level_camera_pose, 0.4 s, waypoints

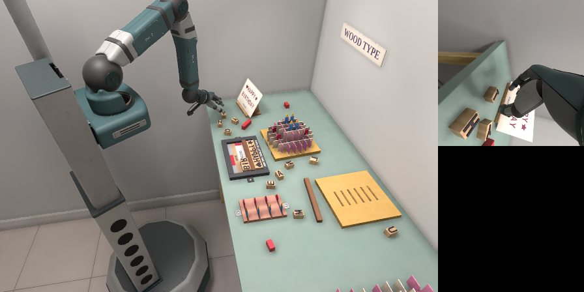R -25 768 1163, 70 71 5, -4 -3 100, 26, tips 15 19 124, 15 75 125, 6 44 74. Base. Camera 824, -4 66 75, 100 5 0
R494692541570571505496497600026t500500500i500500500m500500500 B500500500

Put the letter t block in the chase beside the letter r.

R494695541570572505497497600026m499500500
